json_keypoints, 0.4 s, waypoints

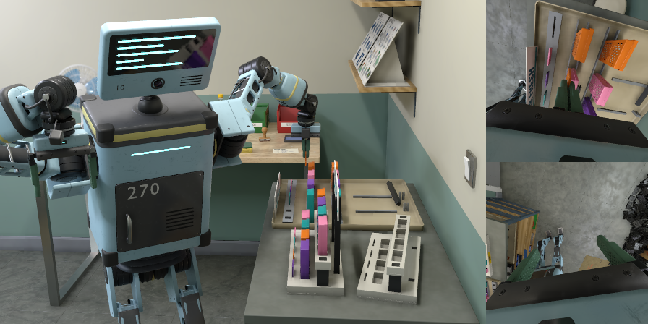R 380 -300 411, 0 -1 -100, 0 -100 1, 110. L -286 711 176, -2 1 -100, 54 84 0, 2. Base. Camera 1707 -473 833, -87 40 -28, 42 91 -3
{"right": {"points": [380.2, -298.8, 530.5, 379.9, -234.6, 410.1, 380.0, -364.6, 411.0]}, "left": {"points": [-284.3, 710.3, 296.2, -280.3, 720.5, 176.2, -292.1, 702.1, 176.2]}, "base": [0.0, 0.0, 0.000]}

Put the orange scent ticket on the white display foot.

{"right": {"points": [380.5, -298.5, 530.2, 380.1, -234.3, 409.8, 380.2, -364.3, 410.7]}, "left": {"points": [-138.3, 708.2, 300.6, -134.3, 716.6, 180.5, -145.7, 700.1, 180.6]}, "base": [0.1, 0.0, -0.001]}
